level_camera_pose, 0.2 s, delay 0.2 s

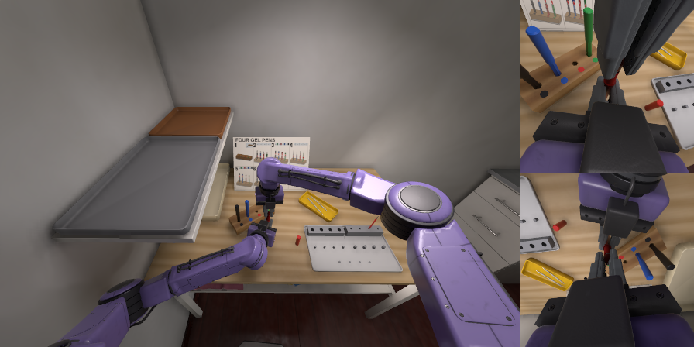R 31 547 408, 0 100 0, -100 0 -7, 11. L 32 618 409, 28 50 82, 95 0 -32, 11. Base. Camera 1491, 0 65 76, 100 0 0
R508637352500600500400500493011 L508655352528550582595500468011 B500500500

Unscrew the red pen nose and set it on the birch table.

R508636352500600500451500413000 L508655352528550582595500468000
